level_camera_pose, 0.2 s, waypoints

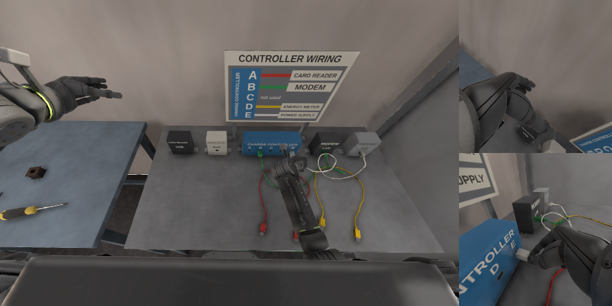R 288 616 406, 1 72 69, 100 0 -1, 0, tips 10 35 104, 13 47 106, 5 38 53, -8 36 47, -18 35 43. L -287 231 349, 65 45 61, 72 -11 -68, 81, tips 13 10 103, 18 -89 104, 3 -89 105, -11 -90 102, -24 -88 86. Base. Camera 664, 0 82 57, 100 0 0
R572654352501572569600500499000t500500500i500500500m500500500r500500500l500500500 L428558337565545561572489432081t500500500i500500500m500500500r500500500l500500500 B500500500

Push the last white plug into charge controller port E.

R571654353500572569600500499000t505521491i504475488
